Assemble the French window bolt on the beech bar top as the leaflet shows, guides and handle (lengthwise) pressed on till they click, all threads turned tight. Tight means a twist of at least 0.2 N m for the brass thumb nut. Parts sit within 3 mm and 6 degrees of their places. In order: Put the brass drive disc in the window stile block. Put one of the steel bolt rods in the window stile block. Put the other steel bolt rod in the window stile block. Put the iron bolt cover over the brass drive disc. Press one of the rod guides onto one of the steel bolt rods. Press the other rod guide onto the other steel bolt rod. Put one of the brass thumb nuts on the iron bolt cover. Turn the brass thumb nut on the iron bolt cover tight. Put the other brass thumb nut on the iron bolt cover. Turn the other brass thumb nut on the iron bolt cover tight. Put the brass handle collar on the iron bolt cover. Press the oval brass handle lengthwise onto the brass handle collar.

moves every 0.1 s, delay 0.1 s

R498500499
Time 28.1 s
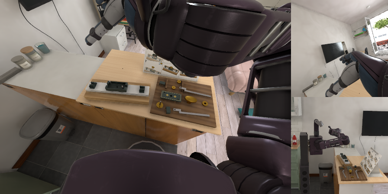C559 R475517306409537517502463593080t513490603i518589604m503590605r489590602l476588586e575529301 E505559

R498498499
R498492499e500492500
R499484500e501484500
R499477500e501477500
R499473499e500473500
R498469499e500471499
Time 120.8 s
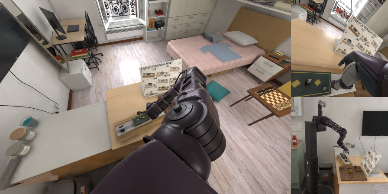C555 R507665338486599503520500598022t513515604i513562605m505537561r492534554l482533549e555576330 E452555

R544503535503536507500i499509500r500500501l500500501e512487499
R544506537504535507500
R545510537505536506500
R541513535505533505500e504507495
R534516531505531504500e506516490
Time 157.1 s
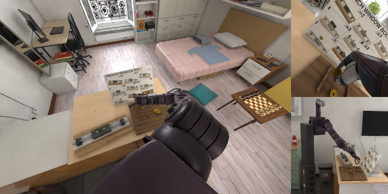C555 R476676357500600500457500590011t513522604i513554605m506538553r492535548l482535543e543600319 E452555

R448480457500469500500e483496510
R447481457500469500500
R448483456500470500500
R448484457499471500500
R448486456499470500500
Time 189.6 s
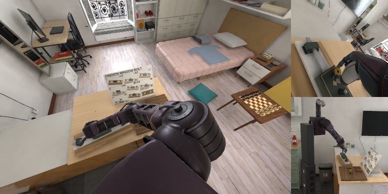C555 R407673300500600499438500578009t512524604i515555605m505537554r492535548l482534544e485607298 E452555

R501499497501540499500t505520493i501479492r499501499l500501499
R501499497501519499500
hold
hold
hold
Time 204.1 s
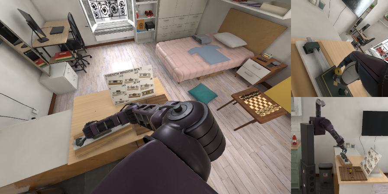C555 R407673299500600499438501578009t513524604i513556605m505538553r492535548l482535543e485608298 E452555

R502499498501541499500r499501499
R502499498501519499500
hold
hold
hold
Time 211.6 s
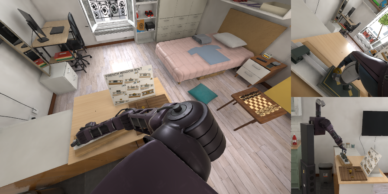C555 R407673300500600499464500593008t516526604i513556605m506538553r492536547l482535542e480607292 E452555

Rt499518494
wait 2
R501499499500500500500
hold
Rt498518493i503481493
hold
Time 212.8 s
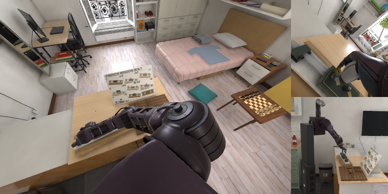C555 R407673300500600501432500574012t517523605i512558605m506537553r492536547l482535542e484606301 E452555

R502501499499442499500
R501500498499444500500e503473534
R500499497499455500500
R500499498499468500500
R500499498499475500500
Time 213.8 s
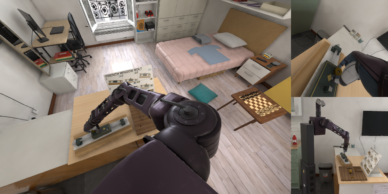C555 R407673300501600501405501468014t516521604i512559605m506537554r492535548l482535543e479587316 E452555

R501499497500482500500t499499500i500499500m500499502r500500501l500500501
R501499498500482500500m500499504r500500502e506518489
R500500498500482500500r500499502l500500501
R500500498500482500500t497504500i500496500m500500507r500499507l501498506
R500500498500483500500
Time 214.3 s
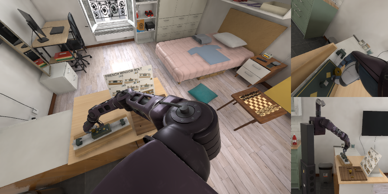C555 R407673299501600500419501441013t514521604i512557605m506536559r492534552l482534546e480594311 E452555

R500500499500491500500t498502500i500496500
R500500499500507500500t499504499i501496499m500500501r500500501
R500500500501521500500t500512497i502489497m500500498r500500498l500500499
R500500500501527500500t502520493i503483494m500500497l500500498
R501500499500528500500t503521493i503481493r500500497l501500498e507491515
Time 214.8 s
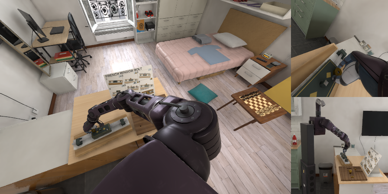C555 R407673299501600501412501453010t513523604i513555605m506536561r492534554l482533549e481593313 E452555

R500499499500527500500i502480493m500500497l501500498
R500499499500526500500t502519494r500500498l501500498e511505504
R500499499500526501500t501517495i503482494m500500497r500500498l500500498
R501499500500526501500t501515495i503485495r499500498l500500498
R501500500501533500500t501513496m500500497r499500498l500500498
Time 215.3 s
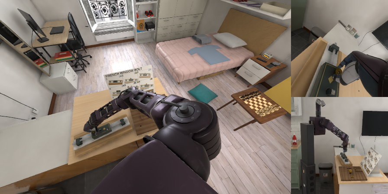C555 R407673299501600499400501495008t513525604i513555605m506536557r492534551l483533546e487596314 E452555

R500500500501545500500t502515495i502483494r500500498e510528477
R500500501501556500500t502517494i502481493m500500498r500501498l500501499
R501499501501560500500t503518494i503480492m500501498l500501499e490521463
R502499501501561500500
R502500500502560500500t501518494r500501499l500501499e469504457
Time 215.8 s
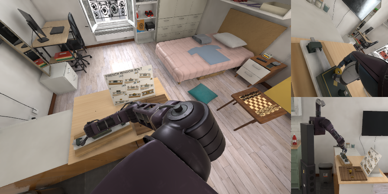C555 R407673300500600499432501573008t515525604i516554605m506537553r492534549l482534544e486607299 E452555

R503500499502548499500e469496466
R503499499501526499500
hold
Rt503518494r500501499l500501500
hold
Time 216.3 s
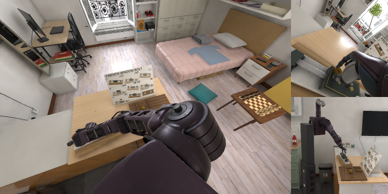C555 R407673299500600500469500595008t514525604i517555605m506537553r492535548l482535543e479606291 E452555

R502499499500500500500
R501499499t503518493
hold
hold
R501499499500500500500
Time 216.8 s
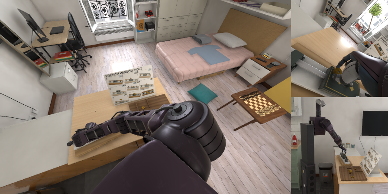C555 R407673300499600500469500595008t515525604i517554605m506537553r492536547l482535543e478606290 E452555

Rt504518493
R501499499
hold
R501499499500500500500
hold
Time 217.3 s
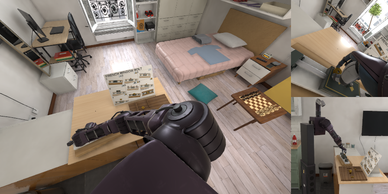C555 R407673300499600500470500595008t516526604i516554605m506537553r492536547l482535543e478606290 E452555

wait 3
R502499499500479499500t502510497i499488496e512499520
R503499499500458499500t500501500i500499500
R504499499500445499500t500498500i501502500
R503500499500443500500i501501500e522487543
R502500499500443500500t498499500i501500500
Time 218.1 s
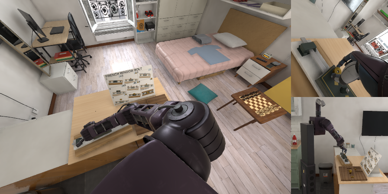C555 R407673299501600501419500559012t517523604i516558606m506537553r492536547l482535543e486604305 E452555

R501500498499445500500
R500499497499456500500i500497499
R500499498499468500500
R500499498499476500500i500497499
R500499498499478500500
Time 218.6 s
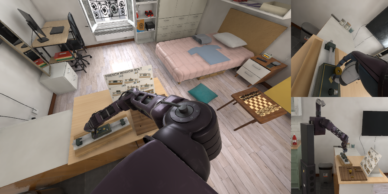C555 R408674299501600500400501495012t516523604i516558605m506537553r492536547l482535543e485593315 E452555

R501499498499478500500i501497500
R500498500500480500500i500497500e480477501
R499498501501483500500
R499499500500484500500
R500499499500484500500
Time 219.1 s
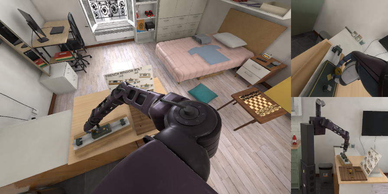C555 R407673300501600501407501463011t516523604i517556605m506537553r492536547l482535543e479588316 E452555

R501499499499483500500i500498499
R501499499500483500500e503516490
R500500499500483500500t496503500i497501499m499499509r500498508l501497507
R501500499500484500500i496503500
R500500499500486500500t497501500i497500500
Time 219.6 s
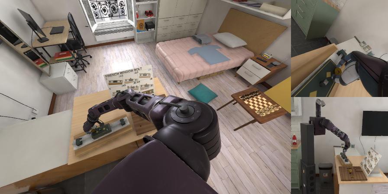C555 R408673300501600500421500439011t515524604i514558605m505536560r492534553l482533548e480594310 E452555

R500500499501499500500t499509497i500491498m500500501r500500501l500501500
R499500499501514500500t500516494i502483495m501500497r500500497l500500498
R499499499501524500500t500519493i502482494
R500499500500527500500m500500497l501500498
R500499500500527500500t501518494m500500497r500500498l501501498e504490512
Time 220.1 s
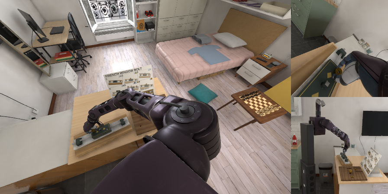C555 R407673299501600501410501456007t513526604i514555604m506536558r492534552l482533547e481592314 E452555

R500499500500526500500r500500498
R500499499500525501500m500500497r500500498l500500498
R500499500500525501500
R500499501500526501500t504518494m500500498r500500498l500500498
R500500501501534500500
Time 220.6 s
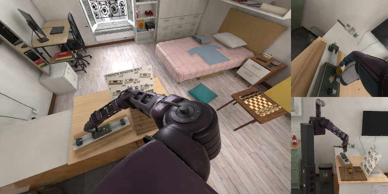C555 R408673299501600499400501497007t512526604i514556605m505536554r492534549l482533545e487596314 E452555

R500499501501547500500e510530475
R500499502501557500500m500501499r499501499l500501499e499526468
R500499503502561500500
R501499503502561500500
R503500503502560500500t507518493i501483494m500501499r500501499l500501500e468502458
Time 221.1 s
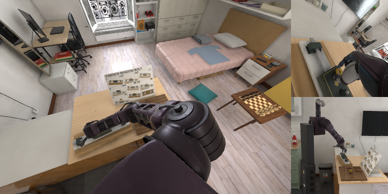C555 R407673299500600499434501575007t510526604i515555605m505537553r491535548l482534543e486607299 E452555

R505500503502545499500
R507500504502524499500t506514494r500501499
Rt498513495i500484494
hold
Rt496507498
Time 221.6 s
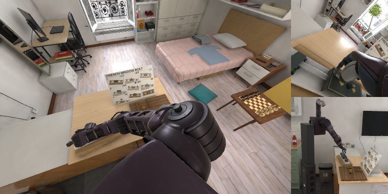C555 R407673299499600500469500595000t518538600i514550604m505538552r492536547l482535543e480606290 E452555

hold
hold
hold
R503499500500500500500
Rt497507497
hold
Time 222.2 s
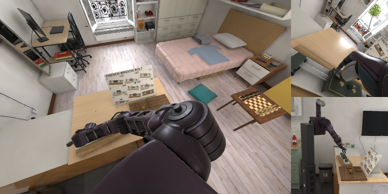C555 R407673299499600501469499595000t518539600i514548604m506538552r492536547l482535543e479606290 E452555

hold
hold
R502499499500500500500t497503498
hold
hold
Rt497507498i502487495
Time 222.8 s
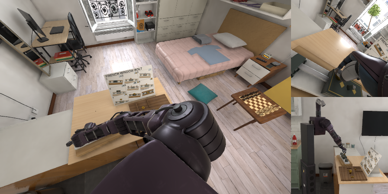C555 R406673299497600501470499595000t518541599i514547603m506538552r492536547l482535543e477606289 E452555

Rt497506498
R501499499500500500500
Rt497506496
Rt498506496
hold
Rt498506497i502489495
Rt497500499i501494497m500500502r500500501l500500501
Rt496487503i499506502m500498505r500499503l501499503
Rt496477504i498515503m500499508r500498507l500499504
Rt496476504i498516503m500499504r500499504l500499503
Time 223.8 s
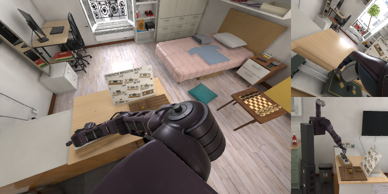C555 R405673300497600501470498595000t517537600i513549604m506537556r492535549l482534545e477606289 E452555

Rt496480503m500500502r500500502
Rt498494501i500504500m500500502r500500502l500500501
Rt499501501i500500499r500499502l500500501
R500500499500497499500t500503500r500500502l500500501
R503501499500481497500t500503500i500499500m500500502r500500502l500500501e511500519
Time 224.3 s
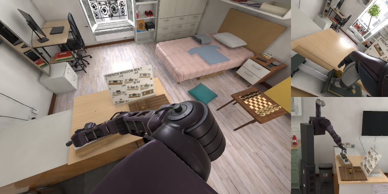C555 R405673300498600501470499595021t513516604i512562606m506536561r492534554l482534548e477606290 E452555

R508501500500462497500i500499500
R508501500500449498500
R506500500499445499500l501499502e526489543
R502500499499444500500i500499500e516480540
R500499498499445500500l500500501
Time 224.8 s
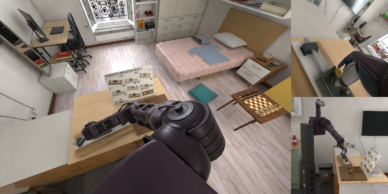C555 R407673299501600501416501554018t513518604i512561606m506536562r492534556l482533550e487602308 E452555

R499499498499453500500t500501500
R499499498499462500500
R500499498499470500500l501499500
R500499498499473500500e477469508
R499498500500482501500
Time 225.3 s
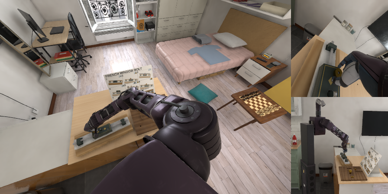C555 R408674299501600500401501489017t513519604i512561606m506536562r492534556l482533550e482590316 E452555

R499498502500493501500
hold
hold
hold
hold
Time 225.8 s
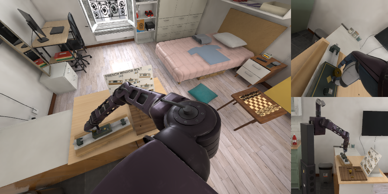C555 R408673300500600500402500478017t513519604i512561606m506536562r492534556l482532550e480587317 E452555

R499499499
Rt500504500i501493499
hold
Rt500499500i500494500
Ri500496500
Rt500508498i500495498r500500499
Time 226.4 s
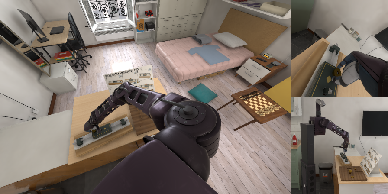C555 R407673300500600500402500478014t513519604i513555606m506536562r492534556l482532550e480587317 E452555

R500500499t502521494i503483493m500500498r500500498l500500498
Rt503532488i505473487m500500497r500500497
Rt503533487i506472486l501500498
R500500498500501500500i505471485m500500497r500500498l501500498
R500500497500509500500i506471485r500500498
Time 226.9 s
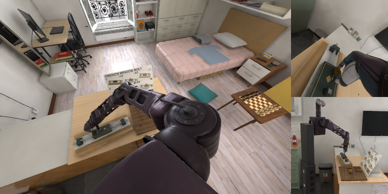C555 R408673300500600500402500478010t514522604i513553604m506536560r492533553l483532548e480587316 E452555

R500500497500518500500t502532486m500500497r500500498l500500498
R500500498501525500500r500500498l500500498
R500500499501532500500e516527487
R499500500501537501500m500500497r500500498l500501498
R499499500501528501500t509531486r500500498
